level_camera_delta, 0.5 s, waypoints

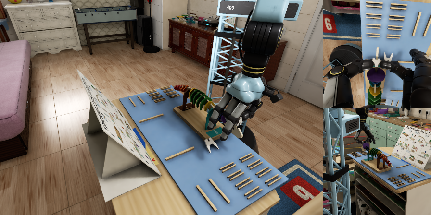R 262 411 528, 0 100 0, -88 0 -48, 14, tips 0 -21 158, 30 95 176, 0 16 160, -30 96 176. Base. Camera 1348, 0 56 83, 100 1 0

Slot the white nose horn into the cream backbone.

R499514500502501502486t500505497i500500500m500492496r500500500 B500500500
